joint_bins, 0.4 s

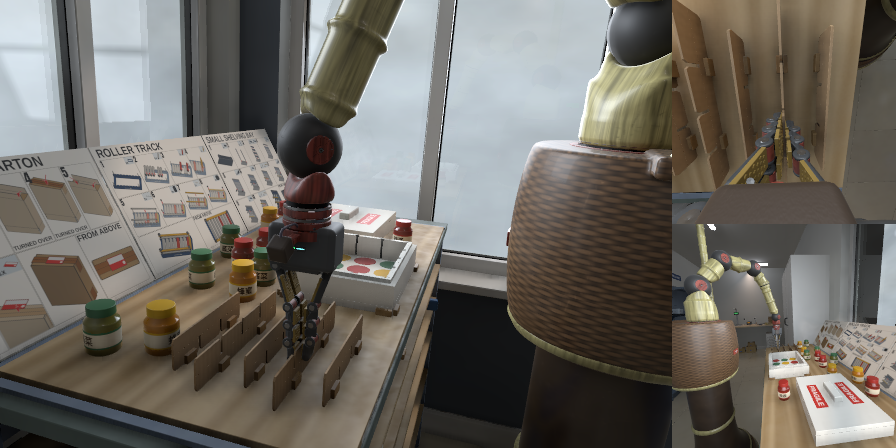R joints -49 41 38 78 0 23 129, 407 439 54, 0 0 -100, -98 -18 0, 2. Torso joints 416. Base. Camera 102 972 395, 43 -87 -26, -89 -46 6

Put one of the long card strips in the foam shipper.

128 101 124 145 128 143 128 0 128 128 128 128
